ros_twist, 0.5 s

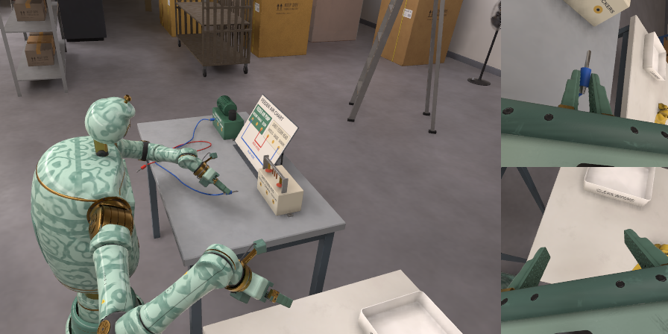R 412 -578 294, 68 10 -73, 39 -88 25, 110. L 537 117 108, 66 -42 -62, -1 -83 55, 14. Base. Camera 82 -1189 1072, 33 79 -52, 93 -36 5

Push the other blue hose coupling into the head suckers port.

right_twist: {linear: {x: 0.000, y: 0.000, z: 0.000}, angular: {x: 0.00, y: 0.00, z: 0.00}}
right_gripper: {position: 0.110}
left_twist: {linear: {x: 0.000, y: 0.000, z: 0.000}, angular: {x: 0.00, y: 0.00, z: 0.00}}
left_gripper: {position: 0.000}
cmd_vel: {linear: {x: -0.003, y: -0.035}, angular: {z: 0.000}}
